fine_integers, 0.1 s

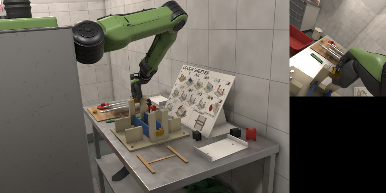R 488 -429 147, 13 1 -99, 99 11 13, 19, tips 16 30 124, 21 63 126, 4 64 125, -13 60 122. Base. Camera -742 -78 533, 91 -29 -28, -32 -94 -6
48768,-42876,14750,20299,22765,1438,1858,1579,2979,12393,2065,6314,12552,447,6360,12514,-1302,5960,12233,0,0,0

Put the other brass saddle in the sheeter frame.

48700,-42872,11659,20337,22801,1346,396,1675,4582,11992,2023,5286,12243,453,5818,12322,-1198,5532,12082,0,0,0
